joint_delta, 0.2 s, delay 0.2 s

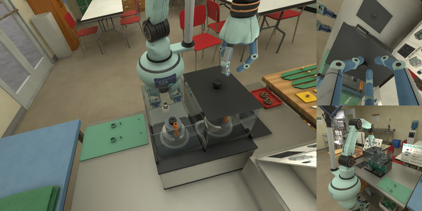R joints -16 18 80 -3 74 13, 494 139 1129, 1 0 -100, 100 8 1, 32, tips 0 -24 147, 20 12 146, -21 12 147. Torso joints 269. Base. Camera 868 -132 1418, -71 5 -70, 21 97 -15

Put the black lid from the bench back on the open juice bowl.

R391516551487441595501t500499500i500500500m500500500 B500500500
